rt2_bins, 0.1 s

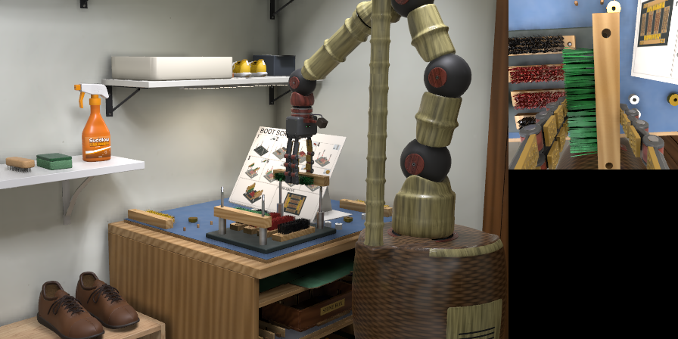R 400 175 182, 1 0 -100, 39 -92 0, 62. Base. Camera -1406 1107 541, 91 -39 -17, -40 -92 1

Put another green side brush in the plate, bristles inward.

0 128 128 125 128 128 128 154 128 128 128
